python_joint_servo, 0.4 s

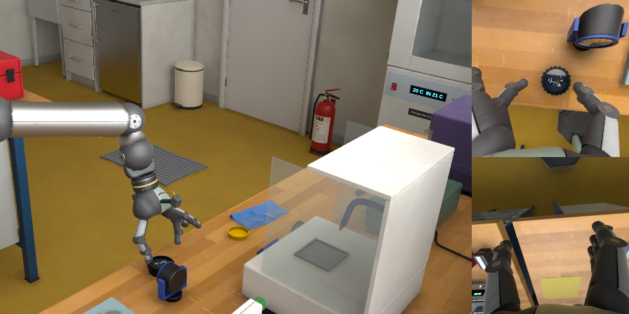R joints 128 21 -122 97 -69 32 72, 545 -127 136, 0 0 -100, 0 100 0, 126, tips 0 -75 145, 23 74 147, 0 74 147, -23 74 147. L joints 104 -21 102 96 74 -6 -74, 611 411 59, 33 4 -94, 2 -100 -4, 76, tips 0 48 145, 23 -102 129, 0 -45 147, -23 -103 129. Torso joints 639. Camera 1415 -359 802, -56 72 -41, 77 64 6
right.servo_j([2.231, 0.374, -2.131, 1.701, -1.205, 0.563, 1.259])
right.gripper.move(0.126)
right.move_thumb(0.000, -0.075, 0.145)
right.move_index(0.023, 0.074, 0.147)
right.move_middle(0.000, 0.074, 0.147)
right.move_ring(-0.023, 0.074, 0.147)
left.servo_j([1.817, -0.369, 1.784, 1.672, 1.290, -0.103, -1.287])
left.gripper.move(0.076)
left.move_thumb(0.000, 0.048, 0.145)
left.move_index(0.023, -0.102, 0.129)
left.move_middle(0.000, -0.045, 0.147)
left.move_ring(-0.023, -0.103, 0.129)
torso.move(0.639)

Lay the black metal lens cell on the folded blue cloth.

left.servo_j([1.834, -0.377, 1.809, 1.684, 1.277, -0.095, -1.318])
left.move_middle(0.000, -0.046, 0.147)
